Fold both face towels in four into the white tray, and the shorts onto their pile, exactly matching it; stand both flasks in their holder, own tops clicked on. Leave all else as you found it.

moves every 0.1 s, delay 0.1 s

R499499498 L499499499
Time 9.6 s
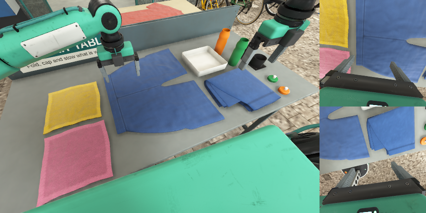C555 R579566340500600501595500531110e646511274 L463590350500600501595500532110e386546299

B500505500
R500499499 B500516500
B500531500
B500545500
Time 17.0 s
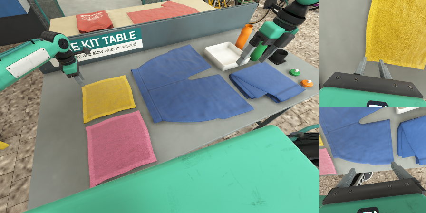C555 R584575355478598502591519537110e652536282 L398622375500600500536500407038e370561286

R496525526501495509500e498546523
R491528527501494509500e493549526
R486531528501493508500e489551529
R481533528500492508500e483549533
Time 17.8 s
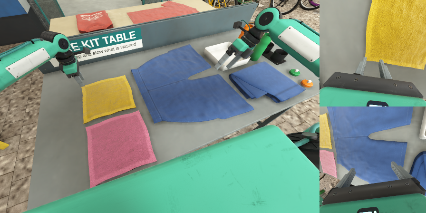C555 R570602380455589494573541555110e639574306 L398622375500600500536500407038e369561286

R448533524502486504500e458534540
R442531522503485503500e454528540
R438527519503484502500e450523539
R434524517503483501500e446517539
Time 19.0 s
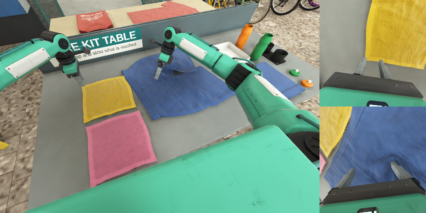C555 R491628398469593478514528595110e572584346 L398623375500600500536500407038e370561286

R448496495508483495500e444485510
R452492495509485495500e449483506
R458490496509486494500e451482503
R462489496508486494500e453481501
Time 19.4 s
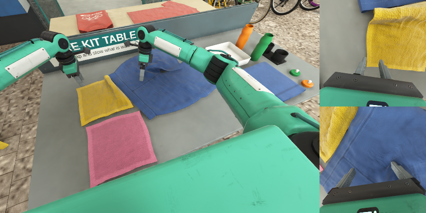C555 R469626396482597483492516598110e551577349 L398622375500600500536500407038e370561286

R466489496508488495500e459483499
R470489496508489495500e463484497
R474489496507490495500e467485495
R479489496506492496500e470487496
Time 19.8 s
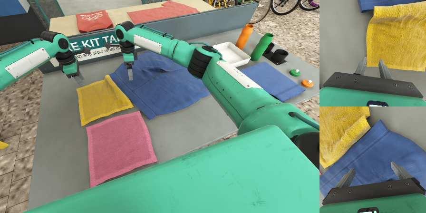C555 R455622395493599491475507597110e536570349 L398623375500600500536500407038e370561286

R483490497505493497500e475489496
R486492498505494497500
R490494498504496498500
R494495498502497499500
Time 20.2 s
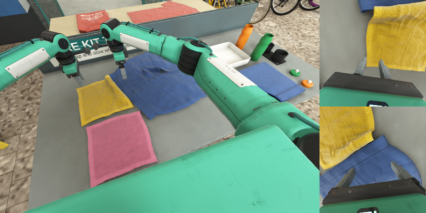C555 R447619394499600498466501594110e528566347 L398622375500600500536500407038e370561286

R498497499501499499500
hold
hold
hold
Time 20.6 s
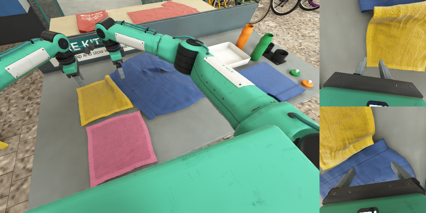C555 R446618394500600500464500593110e527565347 L398622375500600500536500407038e370561286

hold
hold
R502498498
R503498497
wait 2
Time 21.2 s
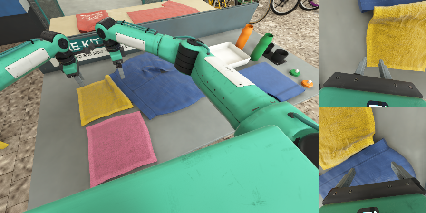C555 R447618394500600500465500594110e528565347 L398622375500600500536500407038e370561286

hold
R510498500500502500497
R521498502500506500490
R533498504500509501500
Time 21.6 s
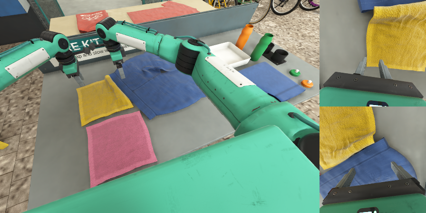C555 R449617394501600500467500594100e532566348 L398622375500600500536500407038e370561286

R540498505500511501494
R544498505500513500500e538502507
R544498505500513500494
R542498505500512500500
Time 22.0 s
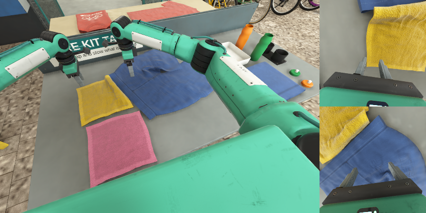C555 R465617396500600500483500599088e550567351 L398622375500600500536500407038e370561285

R542499505500512500494
R543499505500513500500
R543499505500513500493
R542498505499512500500e532500497
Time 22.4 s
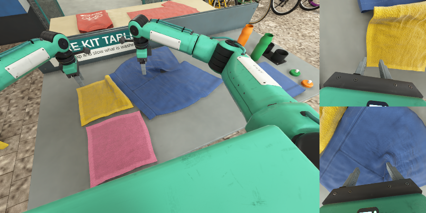C555 R483617399500600501502499600075e566569351 L398622375500600500536500407038e370561286

R542499504499512500494e532499496
R542499504500512500500
R542499504500513500494
R542499505500512500500
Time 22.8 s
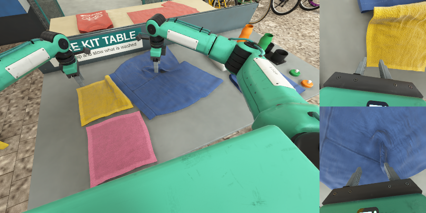C555 R501617401500600500520500598063e581569348 L398623375500600500536500407038e370561286

R542500504500512500494
R543500504500512500500
R544499504500512500495
R547500505500511500500e529497489
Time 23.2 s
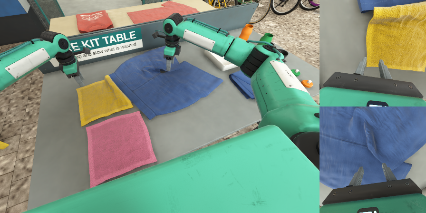C555 R519617403499600500537500593052e594570344 L398623375500600500536500407038e370561286

R551502505500510500496e531496487
R553503505500510499500
R553504504500511499495
R549505504500511500500
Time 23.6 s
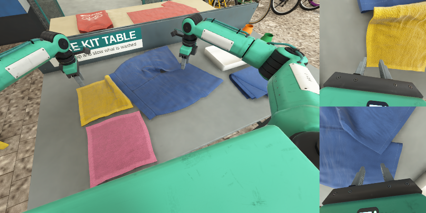C555 R541618406500600500552500586043e608568337 L398622375500600500536500407038e370561286

R545508503500510500495
R536510503500510500500
R527510502500510500500
R515513501500508500500
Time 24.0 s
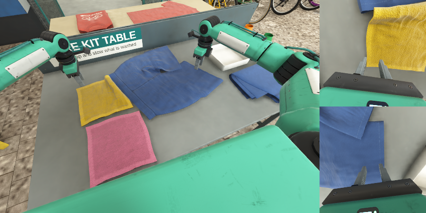C555 R559622407499600500564500577038e616569332 L398622375500600500536500407038e369561286

R506514499500505500500
R501516498
R500515499500501499497e496503502
R499509499500500499497
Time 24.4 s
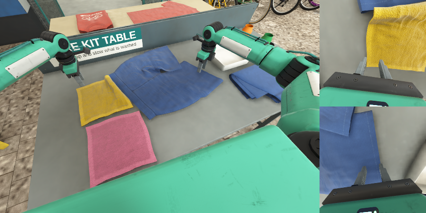C555 R562629408499600500569501572038e616571331 L398622375500600500536500407038e370561286

hold
hold
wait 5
R498498499
hold
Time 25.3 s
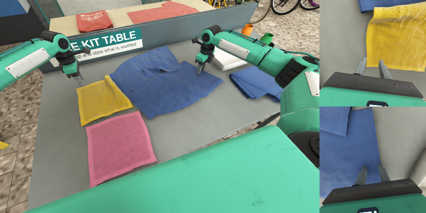C555 R562630408500600500569500572035e616571332 L398622375500600500536500407038e370561286

hold
hold
R499500499
R499502499
R500503498
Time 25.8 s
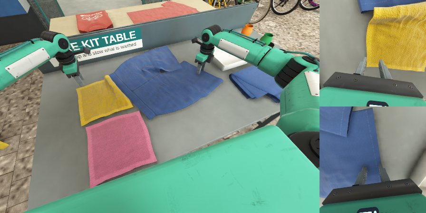C555 R561631408500600500569500572035e616571332 L398622375500600500536500407038e370561286

R500503498
R500503499
R500504499
R500504498
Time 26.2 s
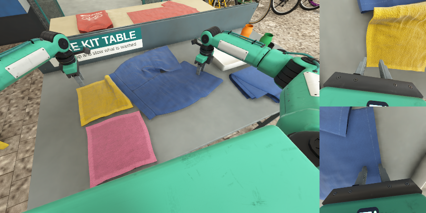C555 R561632408500600500569500572035e616572332 L398622375500600500536500407038e370561286

R500499499
hold
hold
hold
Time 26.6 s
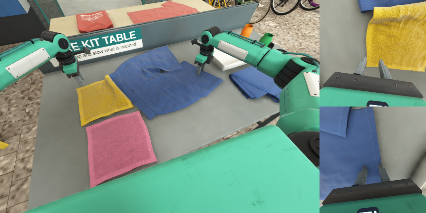C555 R561632408500600500569500572035e616572332 L398622375500600500536500407038e370561286

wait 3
R500500498
R500501498
hold
R499502499500500500495
hold
hold
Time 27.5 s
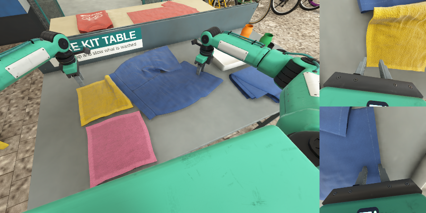C555 R561632408500600500569500572030e616572332 L398622375500600500536500407038e370561286

hold
R500502498500500500494
hold
R500502499500500500494
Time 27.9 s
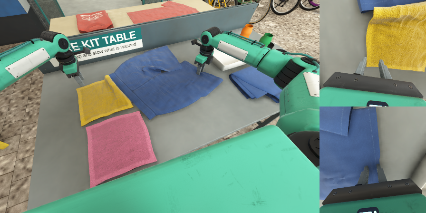C555 R561632408500600501569500572024e616572332 L398622375500600500536500407038e370561286

hold
R500502499500500500494
hold
R500502498500500500497
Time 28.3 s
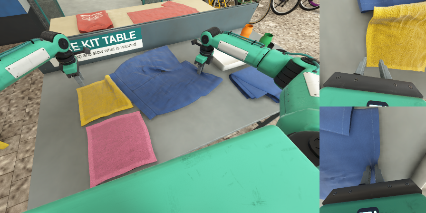C555 R561632408500600501569499572013e616572332 L398622375500600500536500407038e370561286

hold
R500502499499500500495
R500502499499500500495
hold
